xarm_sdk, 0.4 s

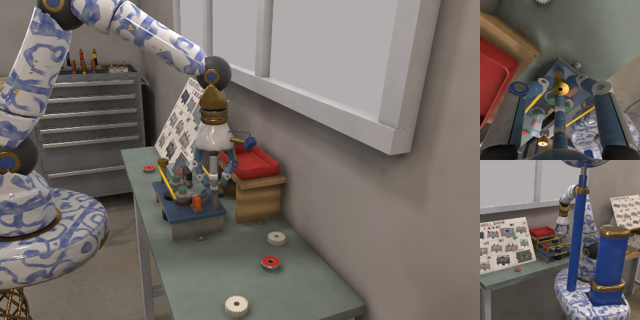R 502 45 128, 1 1 -100, -85 -53 -1, 25, tips 0 -19 147, 18 10 147, -18 10 147. Base. Camera 567 -746 502, -1 93 -37, 100 2 2
arm.set_servo_cartesian([501.8, 45.4, 127.7, -179.6, 0.1, -58.0])
arm.set_gripper_position(148)
arm.move_thumb(0.0, -18.9, 147.3)
arm.move_index(18.5, 10.5, 146.7)
arm.move_middle(-18.2, 10.4, 146.5)
base.move(0.0, 0.0, 0.0)

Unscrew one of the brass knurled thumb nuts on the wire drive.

arm.set_servo_cartesian([501.6, 45.1, 127.1, -179.5, 0.0, -56.8])
arm.set_gripper_position(44)
arm.move_thumb(0.0, -9.7, 143.4)
arm.move_index(9.0, 5.8, 143.1)
arm.move_middle(-9.2, 5.8, 142.9)
base.move(-0.1, 0.0, 0.0)
